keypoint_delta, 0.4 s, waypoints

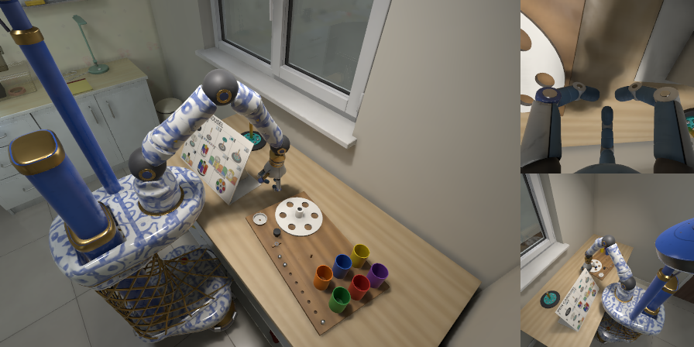R 54 860 809, -7 99 15, -34 -16 93, 25, tips 0 -21 132, 18 10 132, -18 10 132. Base. Camera 1675, 0 70 71, 100 0 0

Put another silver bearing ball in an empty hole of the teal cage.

R513490352497499484513502498t500500500i500500500m500500500 B500500500
